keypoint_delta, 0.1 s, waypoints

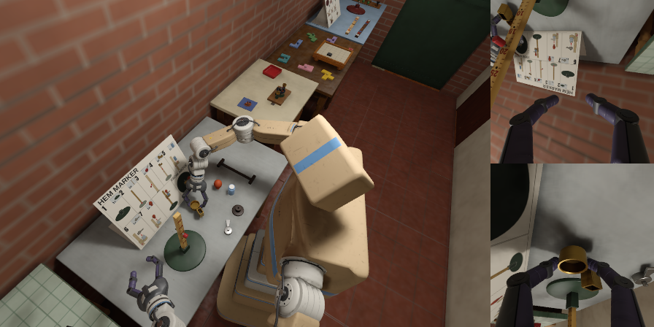R -121 1084 555, -6 91 -41, 99 1 -13, 37, tips 0 -26 145, 0 28 146. L -230 846 209, -54 45 72, -67 28 -68, 42, tips 0 29 146, 0 -29 146. Base. Camera 1121, 9 79 60, 99 -11 0

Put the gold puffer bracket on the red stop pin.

R505430500504500504475500497t500524491i500462483 L500499501498503497504500503t500500500i500500500 B500500500
